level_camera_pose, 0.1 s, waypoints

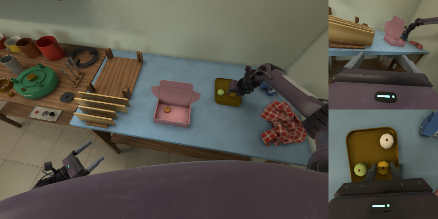R 408 697 515, 5 94 34, 99 0 -17, 39. L -316 666 166, 68 7 73, 71 -26 -65, 110. Base. Camera 719, 0 87 50, 100 0 0
R602674379505594534599500483039 L421667292568507573571474435110 B500500500

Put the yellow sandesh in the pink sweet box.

R602662379506594534599500483034
